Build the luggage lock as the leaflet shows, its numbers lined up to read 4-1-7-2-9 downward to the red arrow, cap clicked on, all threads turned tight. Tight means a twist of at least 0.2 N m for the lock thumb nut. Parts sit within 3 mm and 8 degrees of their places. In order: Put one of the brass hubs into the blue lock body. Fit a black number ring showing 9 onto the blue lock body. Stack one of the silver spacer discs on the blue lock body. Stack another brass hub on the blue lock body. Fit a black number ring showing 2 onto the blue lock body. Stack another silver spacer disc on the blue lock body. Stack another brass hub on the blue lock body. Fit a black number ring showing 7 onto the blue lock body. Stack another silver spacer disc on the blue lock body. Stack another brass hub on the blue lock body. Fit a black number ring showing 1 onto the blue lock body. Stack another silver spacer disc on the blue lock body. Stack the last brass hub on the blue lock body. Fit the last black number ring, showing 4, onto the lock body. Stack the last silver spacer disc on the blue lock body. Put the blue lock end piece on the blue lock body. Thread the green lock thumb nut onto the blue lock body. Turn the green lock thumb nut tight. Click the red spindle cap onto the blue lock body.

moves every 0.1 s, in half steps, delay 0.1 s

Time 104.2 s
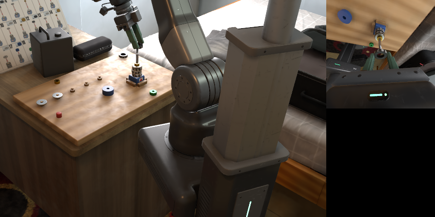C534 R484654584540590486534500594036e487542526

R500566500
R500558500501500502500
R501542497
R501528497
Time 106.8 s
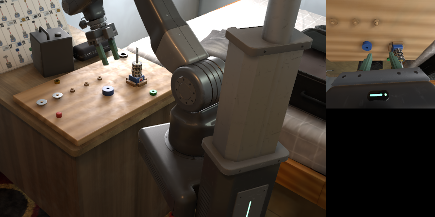C534 R457668576535590475559499581050e471556530

R419526438499528503500
R420526438500528500500
R419526438500528500500
R419526438501528502500
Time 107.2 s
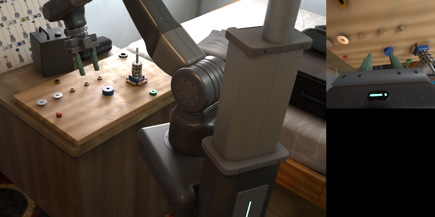C534 R439674564529591469574499567050e462560525

R422526441499526503500
R428524445498524501500
R439520456500520500500
R459514467501516502500
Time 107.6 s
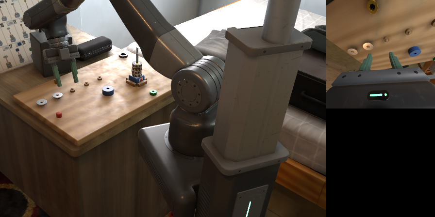C534 R422679551523590464586499552050e454565520

R477508481
hold
R499502498500502500500
hold
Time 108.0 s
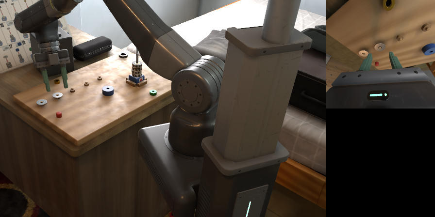C534 R416681547520591463589500546050e452567518

hold
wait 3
R503500501
hold
hold
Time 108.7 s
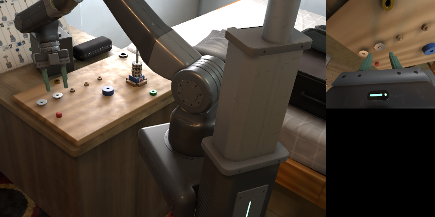C534 R416681547519591462589500545050e452567519

hold
R502518499
R502534499
R502538499
R500528500
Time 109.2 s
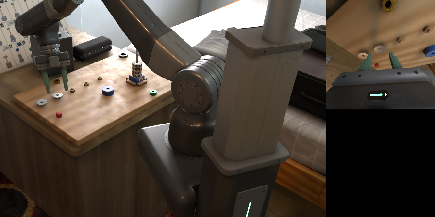C534 R416684547519591462589500545050e451569519

hold
hold
R502500499
R502502499
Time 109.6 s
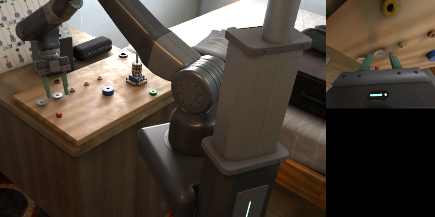C534 R416688547519591462589500545050e450571520

R502502499500500500460
R502500499500500500460
R502500499500500500460
hold
R502502499500500500464
